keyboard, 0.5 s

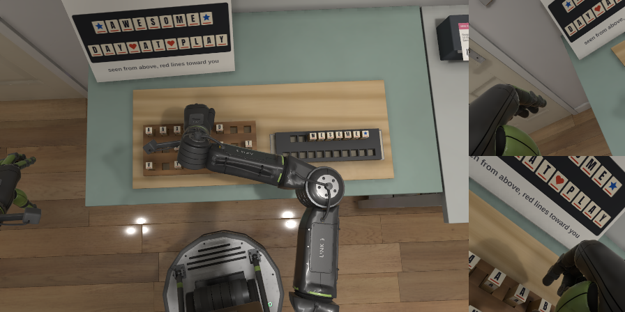R -109 972 233, 1 100 -1, -4 1 100, 19, tips 15 23 124, 15 71 126, 7 43 74, -10 40 66, -21 39 60. L -461 817 60, 0 100 0, 20 0 -98, 96, tips 15 12 123, 21 -106 124, 4 -106 125, -13 -107 122, -28 -104 102. Base. Camera 1060, -1 99 15, 100 1 0

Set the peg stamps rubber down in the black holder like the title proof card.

R> a17 f11 w1 x1
